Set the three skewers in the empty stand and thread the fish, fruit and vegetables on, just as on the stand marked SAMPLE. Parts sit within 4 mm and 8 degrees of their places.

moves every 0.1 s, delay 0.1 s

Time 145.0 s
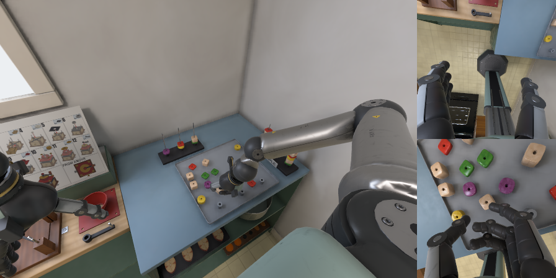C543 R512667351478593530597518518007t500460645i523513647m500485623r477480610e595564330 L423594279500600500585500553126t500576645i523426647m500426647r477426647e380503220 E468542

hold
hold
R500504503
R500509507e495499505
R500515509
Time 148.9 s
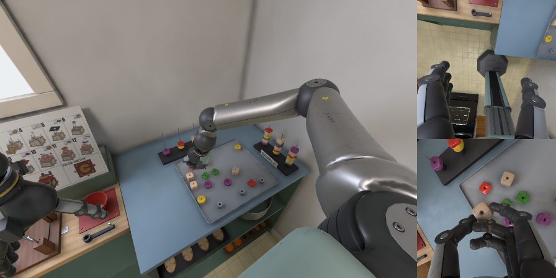C543 R480653376481593532598518506000t500474646i523514647m500485623r477480610e565558344 L423594279500600500585500553126t500576645i523426647m500426647r477426647e381503220 E468542

R459477523500505500500
R459477524500505500500
R460477523500505499500
R461477523501504499500
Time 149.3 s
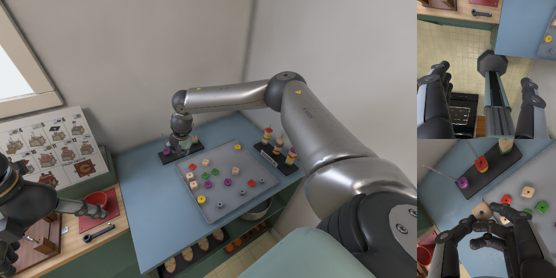C544 R460642388485593533598517498000t500474646i523514647m500485623r477480610e540554346 L423594279500600500585500553126t500576645i523426647m500426647r477426647e381503220 E468542

R464479521501504500500
R469481518
R477486513501502500500
R484490509
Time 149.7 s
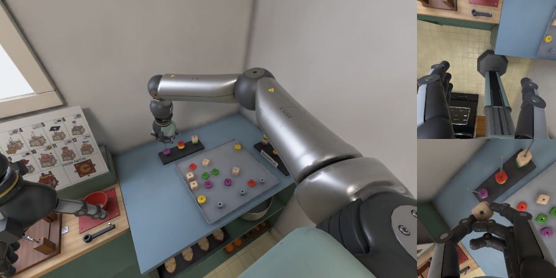C543 R446634396486593534598517493000t500474646i523514647m500485623r477480610e523551343 L424594279500600500585500553126t500576645i523426647m500426647r477426647e381503220 E468542

R490493506
R493494504500501501500
R496496502
R498497501
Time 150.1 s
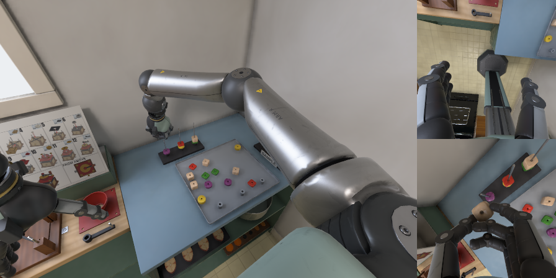C543 R442632399486593534598517492000t500474646i523514647m500485623r477480610e518551342 L424594279500600500585500553126t500576645i523426647m500426647r477426647e381503220 E468542

R499498500
hold
R501499499
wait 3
R501499505
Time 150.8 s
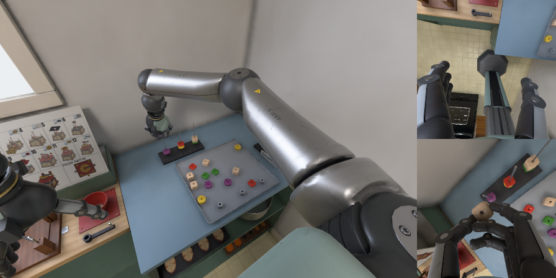C543 R442631399486593534598518492000t500474646i523514647m500485623r477480610e516551341 L424594279500600500585500553126t500576645i523426647m500426647r477426647e381503219 E468542

R501500511
R501500514
R501500516
R501500512
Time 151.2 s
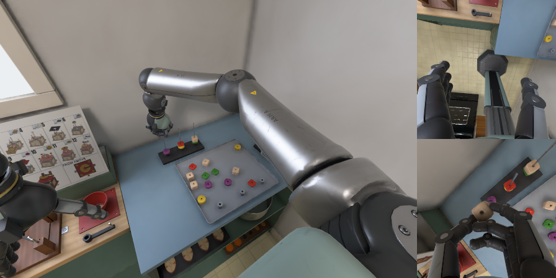C543 R442632404486593534598518492000t500474646i523514647m500485623r477480610e514551340 L424594279500600500585500553126t500576645i523426647m500426647r477426647e381503220 E468542

R501500506
R501501502
R502503499
R502505498
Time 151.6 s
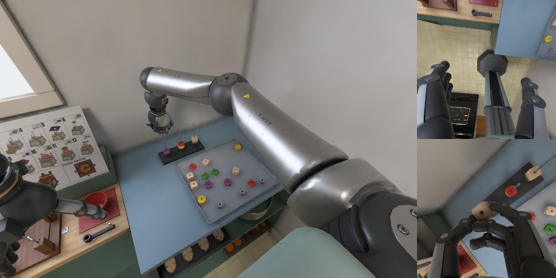C543 R441633408486593534598518492000t500474646i523514647m500485623r477480610e510553339 L424594279500600500585500553126t500576645i523426647m500426647r477426647e381503219 E468542

R501505499
R501506499
R501509498
R502517498
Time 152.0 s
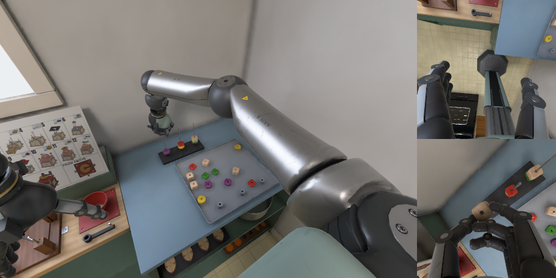C543 R441636408486593535598518492000t500474646i523514647m500485623r477480610e510555339 L424594279500600500585500553126t500576645i523426647m500426647r477426647e381503219 E468542

R502524498
R501529498
R501532498
R501533498
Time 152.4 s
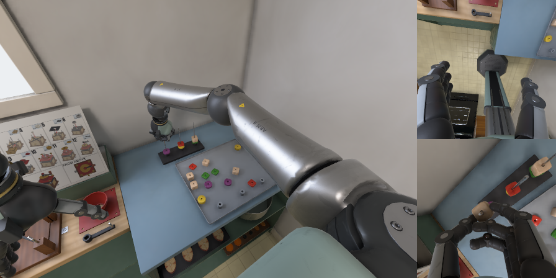C543 R441645408486593534598517492000t500474646i523514647m500485623r477480610e509560338 L424594279500600500585500553126t500576645i523426647m500426647r477426647e381503219 E468542

R502532498
R503529498
R504523498
R504514498
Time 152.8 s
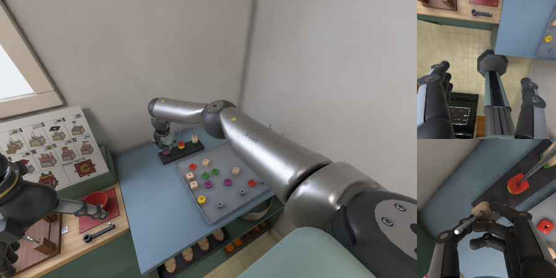C543 R442661408486593534598517492000t500474646i523514647m500485623r477480610e505571336 L424594279500600500585500553126t500576645i523426647m500426647r477426647e381503219 E468542

R504508498
R503503498
hold
hold
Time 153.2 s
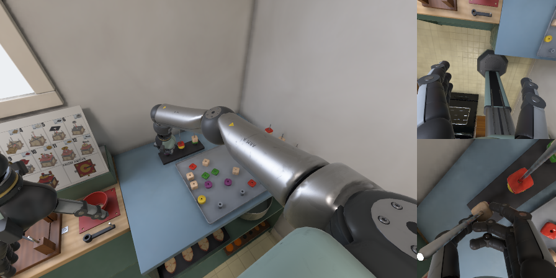C543 R442665408486593535598518493000t500474646i523514647m500485623r477480610e505572335 L424594279500600500585500553126t500576645i523426647m500426647r477426647e381503220 E468542

Rt500495500i500499499
Rt500493501
Rt500492501i500500499
Rt500492501
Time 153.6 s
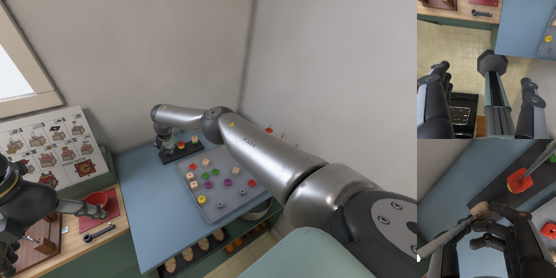C543 R442665408486593535598518492000t500469646i523513647m500485623r477480610e505572335 L424594279500600500585500553126t500576645i523426647m500426647r477426647e381503219 E468542

Rt500495500
R501499498t500497499
Rt500498498
Rt500498499
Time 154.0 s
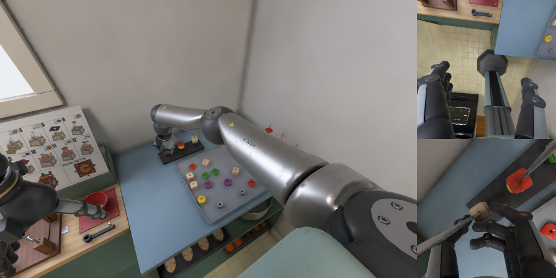C543 R442665408486593535598518492004t500464647i523513646m500485623r477480610e505572335 L424594279500600500585500553126t500576645i523426647m500426647r477426647e381503219 E468542

Rt500496499
Rt500495499
hold
hold
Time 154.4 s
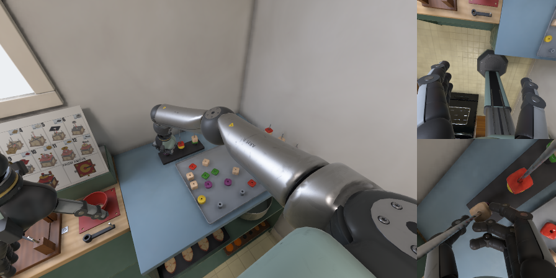C543 R442665408486593535598518492009t500459645i523513646m500485623r477480610e505572335 L424594279500600500585500553126t500576645i523426647m500426647r477426647e381503219 E468542

hold
Rt500499500
hold
R503498498
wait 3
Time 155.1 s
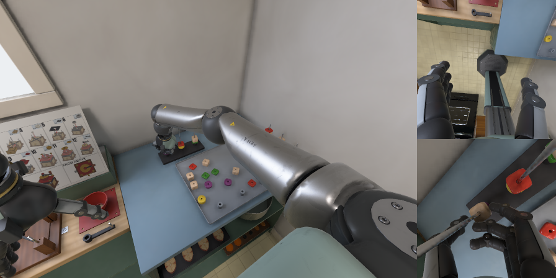C543 R443665408486593535598518492010t500458645i523513646m500485623r477480610e506572336 L424594279500600500585500553126t500576645i523426647m500426647r477426647e381503219 E468542

R505496493
R509492488
R515491488
R520492490500501500500
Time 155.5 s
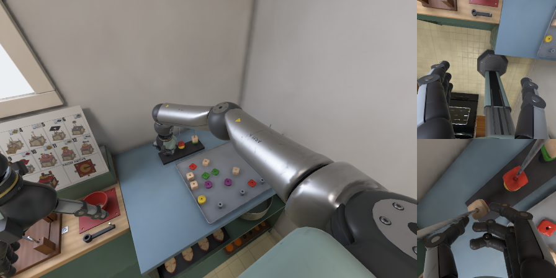C543 R445663405486593535598518492010t500458645i523513646m500485623r477480610e514569340 L424594279501600500585499553126t500576645i523426647m500426647r477426647e381503219 E468542

R532494496500504500500
R542497501500506500500
R549499506500509500500
R551499508499511500500
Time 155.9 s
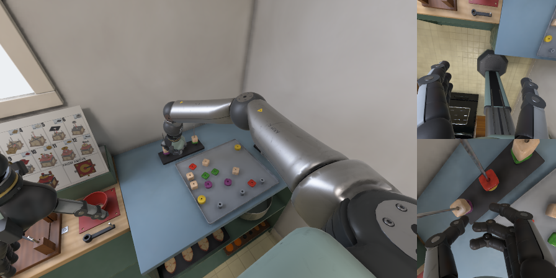C543 R457661404488593536598518487010t500458645i523513646m500485623r477480610e527566344 L424594279501600500585499553126t500576645i523426647m500426647r477426647e381503220 E468542

R552500508499512500500
R552501509500513500500
R552501509500514500500
R551500509500514499500e523497500
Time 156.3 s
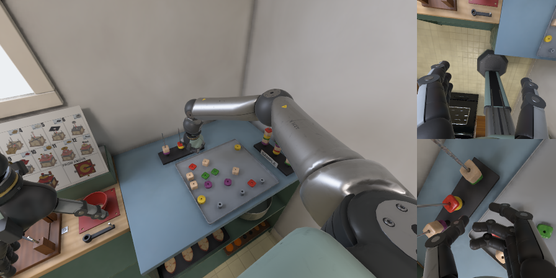C544 R482662408495593537593518467010t500458645i523513646m500485623r477480610e546566346 L423594279500600500585500553126t500576645i523426647m500426647r477426647e381503219 E468542

R551501509500514499500
R551501510500514500500
R552502510500514500500
R551501510500513500500
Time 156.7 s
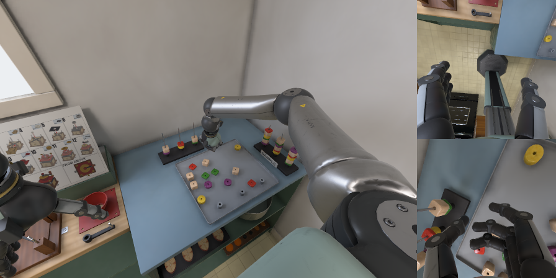C543 R505663413503593537584518448010t500458645i523513646m500485623r477480610e558565345 L423594279500600500585500553126t500576645i523426647m500426647r477426647e381503220 E468542

R550501509500512499500
R549502509500511499500
R542503508501508500500
R533504506501505500500
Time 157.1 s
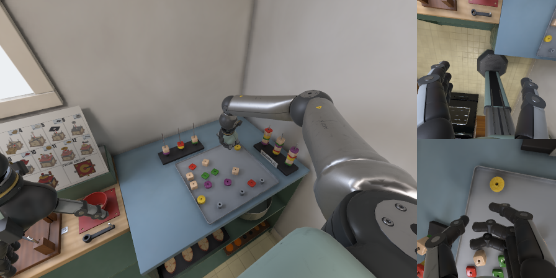C543 R527665418510593536573517434010t500458645i523513646m500485623r477480610e567566343 L423594279500600500585500553126t500576645i523426647m500426647r477426647e380503220 E468542

R523505503500503500500
R513505501500502500500
R506504500
R501503499
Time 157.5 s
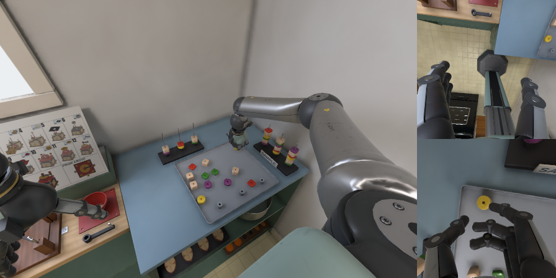C544 R536667420511593535570518431010t500458645i523513646m500485623r477480610e570567342 L423594279500600500585500553126t500576645i523426647m500426647r477426647e380503220 E468542

hold
hold
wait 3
R498498499
hold
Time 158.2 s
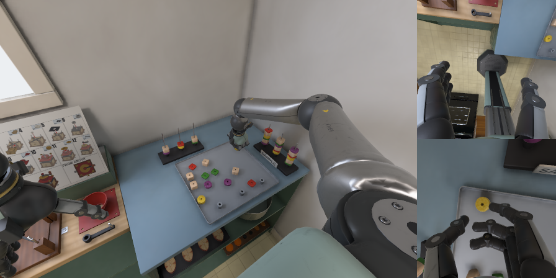C543 R536668420512593536570518431010t500458645i523513646m500485623r477480610e569567342 L423594279500600500585500553126t500576645i523426647m500426647r477426647e380503220 E468542

hold
hold
R502504502
R504510505
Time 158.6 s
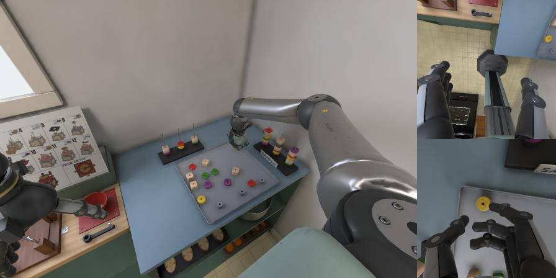C544 R536668420512593536570518431010t500458645i523513646m500485623r477480610e569567342 L423594279500600500585500553126t500576645i523426647m500426647r477426647e381503220 E468542

R504516506
R503519506
R502517503
R500512499
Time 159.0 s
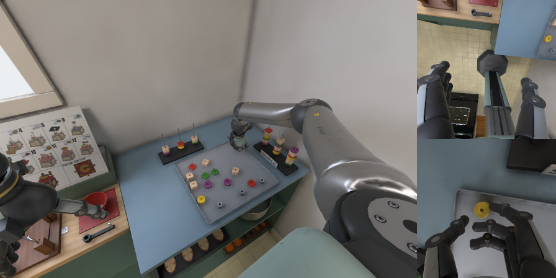C544 R537675423512593535570517431010t500458645i523513646m500485623r477480610e565572343 L423594279500600500585500553126t500576645i523426647m500426647r477426647e380503220 E468542

R500506498
R500503498
hold
hold
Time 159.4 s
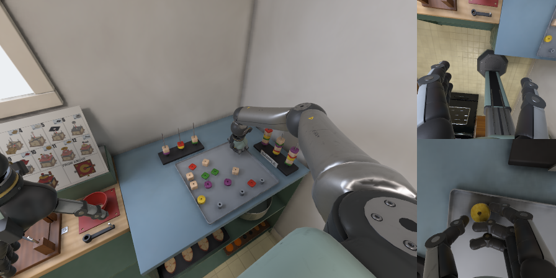C543 R538679423512593535570518431010t500458645i523513646m500485623r477480610e563574343 L423594279500600500585500553126t500576645i523426647m500426647r477426647e380503220 E468542

hold
Rt500506500
hold
hold
Rt500505500
